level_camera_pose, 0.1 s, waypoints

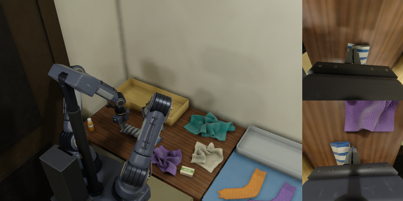R -69 1341 1295, 0 100 0, -57 0 -82, 2. L -244 1342 1419, 0 100 0, 57 0 82, 2. Base. Camera 1376, -3 63 78, 100 5 0
R483835574500600500443500418002 L439836605500600500557500582002 B500500500

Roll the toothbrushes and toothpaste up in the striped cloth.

R485830577500600500443500418000 L441832607500600499557501582001
